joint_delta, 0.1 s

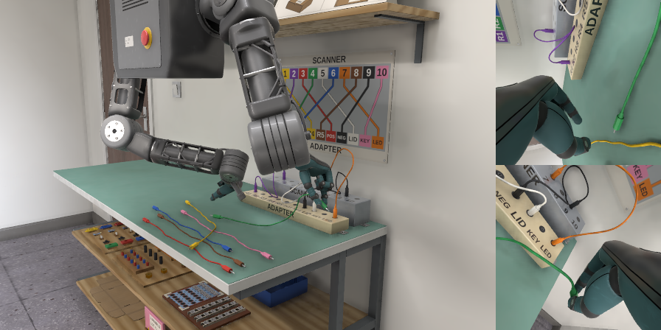R joints -17 37 -38 128 -27 -83 44, 320 -234 121, -1 -42 -91, 100 0 -1, 1, tips 15 36 124, 16 58 126, 7 45 65, -10 42 58. L joints -20 -1 -51 94 -70 -108 47, 208 109 76, -24 73 -63, -95 -31 1, 12, tips 15 -28 124, 15 -66 125, 6 -44 74, -10 -41 66. Torso joints 527. Base. Camera -510 -971 444, 60 77 -20, 79 -61 0

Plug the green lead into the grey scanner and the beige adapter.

R500501501501501500500499t501507498i501493498m500500500r500500499 L499501500500500502503499t500500500i500500500m500500500r500500500 B500500500
